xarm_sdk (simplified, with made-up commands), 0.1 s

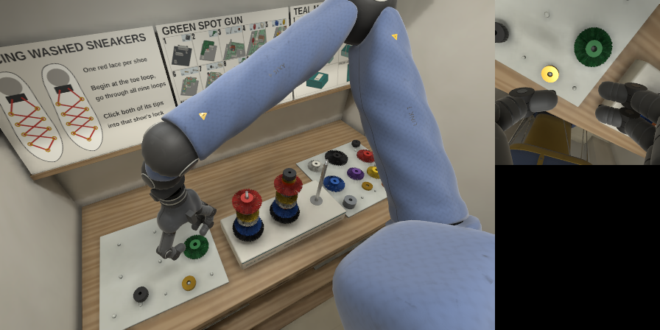R 525 69 954, -1 -3 -100, 33 -94 2, 44, tips 0 -34 159, 15 33 160, -15 32 160. Base. Camera 152 131 1542, 61 -41 -68, -57 -82 -2
arm.set_servo_cartesian([525.4, 69.0, 953.6, 178.6, 0.9, 19.3])
arm.set_gripper_position(246)
arm.move_thumb(0.0, -34.0, 158.7)
arm.move_index(15.2, 32.5, 160.4)
arm.move_middle(-15.2, 32.5, 160.0)
base.move(0.0, 0.0, 0.0)

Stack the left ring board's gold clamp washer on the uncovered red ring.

arm.set_servo_cartesian([504.7, 97.7, 915.9, 179.5, 0.5, 22.8])
arm.set_gripper_position(245)
arm.move_thumb(0.0, -34.3, 158.7)
arm.move_index(15.2, 32.6, 160.3)
arm.move_middle(-15.2, 32.6, 159.9)
